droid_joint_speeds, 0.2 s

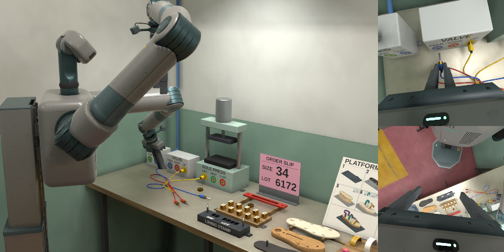R joints 137 24 -83 109 -40 99 -88, 358 -55 602, 0 0 -100, 0 100 0, 128. L joints 92 13 122 97 -61 -56 86, 498 694 59, 32 19 -93, 52 -85 0, 14. Torso joints 752. Base. Camera 82 -1548 832, 24 94 -23, 97 -25 0

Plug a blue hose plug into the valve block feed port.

[0.00, 0.00, 0.00, 0.00, 0.00, 0.00, 0.00, 0.00, -0.02, 0.01, 0.01, -0.04, 0.00, 0.01, 0.02, 1.00, 0.000, 0.000, 0.000, 0.00]
